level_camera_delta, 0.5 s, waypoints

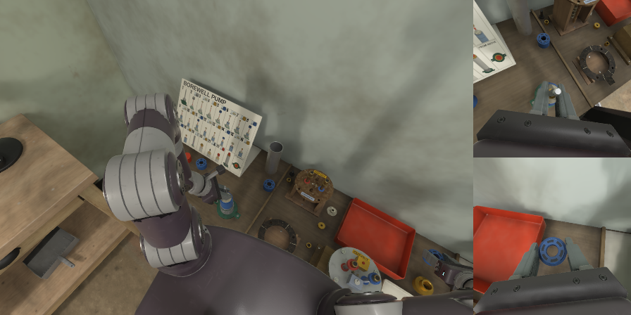R 699 832 140, 16 73 66, 98 -2 -22, 51. L -40 765 348, 56 81 16, 28 0 -96, 18. Base. Head 24 56. Camera 924, 0 83 56, 100 0 0

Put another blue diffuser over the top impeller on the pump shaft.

R424405526500488500496 L500505499499500501496 B500500500
